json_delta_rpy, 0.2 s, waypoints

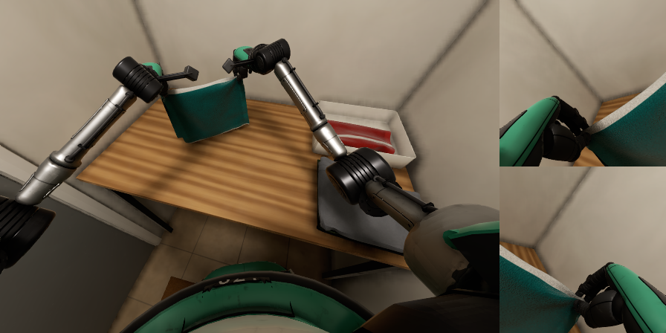R 703 -64 246, 45 15 -88, 84 27 47, 0, tips 18 45 123, 21 61 127, 4 57 126, -12 49 122, -27 51 109. L 628 178 246, 44 13 -89, -85 -23 -46, 0, tips 17 -46 122, 21 -61 127, 4 -56 125, -13 -50 121, -28 -52 109. Base. Head -7 49. Camera 102 -31 528, 59 -7 -80, -12 -99 -1

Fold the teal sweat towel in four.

{"right": {"position": {"x": -10.5, "y": -3.8, "z": -15.0}, "rotation": {"roll": -0.7, "pitch": 2.5, "yaw": -0.4}, "thumb": {"thumb_x": 3.0, "thumb_y": 34.0, "thumb_z": -20.9}, "index": {"index_x": -2.0, "index_y": -29.2, "index_z": -13.1}, "middle": {"middle_x": 0.7, "middle_y": -12.1, "middle_z": -6.4}, "ring": {"ring_x": 0.0, "ring_y": -0.1, "ring_z": 0.0}}, "left": {"position": {"x": -10.5, "y": -3.8, "z": -15.0}, "rotation": {"roll": -0.8, "pitch": 1.9, "yaw": 0.3}, "thumb": {"thumb_x": 4.0, "thumb_y": -30.1, "thumb_z": -18.3}, "index": {"index_x": -1.1, "index_y": 27.7, "index_z": -12.3}, "middle": {"middle_x": 0.9, "middle_y": 10.4, "middle_z": -5.5}, "ring": {"ring_x": 0.0, "ring_y": -1.7, "ring_z": 0.0}, "little": {"little_x": 0.1, "little_y": -0.9, "little_z": 0.0}}, "base": {"forward": 0.1, "left": 0.1, "turn_left": 0.0}}
